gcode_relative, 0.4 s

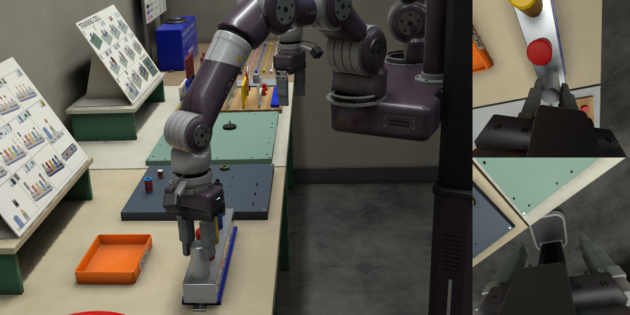R 351 -80 155, 0 0 -100, 0 -100 0, 94. L 179 662 81, 0 0 -100, -100 -1 0, 32. Base. Camera -443 1526 648, 49 -80 -35, -86 -50 -6

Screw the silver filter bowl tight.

T2 G91 G1 X0.3 Y0.3 Z0.0 A0.0 B0.0 C0.0 S47.1
